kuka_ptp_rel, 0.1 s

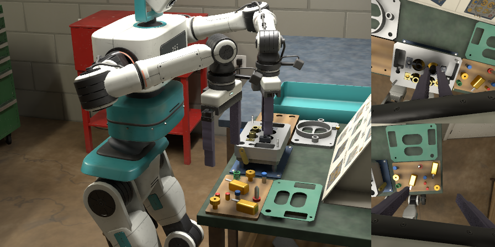R joints 119 68 -102 106 -75 101 -132, 411 -351 168, 0 0 -100, -15 -99 0, 128. L joints 104 -1 -95 73 105 -89 98, 454 -67 115, 0 0 -100, 42 -91 0, 18. Torso joints 356. Base. Camera 826 -1628 794, -34 86 -38, 93 36 -4

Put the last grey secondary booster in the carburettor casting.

L: PTP_REL {A1 -0.17, A2 -0.04, A3 -0.08, A4 0.03, A5 -0.14, A6 0.14, A7 0.06}
L: GRIP(0.0)
